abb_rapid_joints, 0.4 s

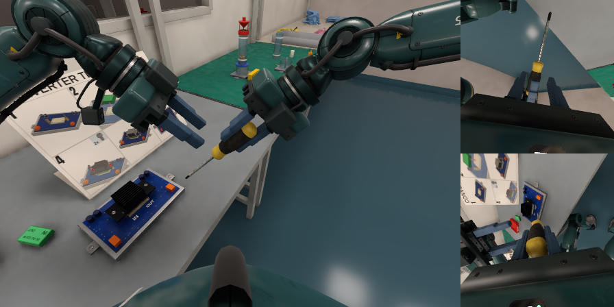R joints 135 37 -126 117 -28 35 42, 386 -8 1029, 1 69 -72, 1 -72 -69, 29. L joints 83 47 -57 119 -72 77 -15, 382 59 1052, 5 -65 -76, 100 3 4, 42. Torso joints 316. Base. Head 0 43. Camera 113 0 1249, 73 0 -68, 0 -100 0
T_ROB_R: MoveAbsJ [135.1,36.7,-126.1,116.7,-27.7,34.8,42.5], vmax, fine, tool0;
T_ROB_R: g_MoveTo 28.8;
T_ROB_L: MoveAbsJ [82.9,46.9,-57.3,119.1,-72.3,76.5,-14.9], vmax, fine, tool0;
T_ROB_L: g_MoveTo 42.0;
Set_torso [315.8];
Set_base [0.0,0.0,0.0];
Set_head [0.0,43.0];

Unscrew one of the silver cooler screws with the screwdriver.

T_ROB_R: MoveAbsJ [135.2,36.9,-126.1,116.8,-27.7,34.7,42.5], vmax, fine, tool0;
T_ROB_R: g_MoveTo 0.0;
T_ROB_L: MoveAbsJ [83.0,46.9,-57.3,119.2,-72.3,76.6,-14.8], vmax, fine, tool0;
Set_base [7.1,-10.1,13.4];
Set_head [0.0,42.9];
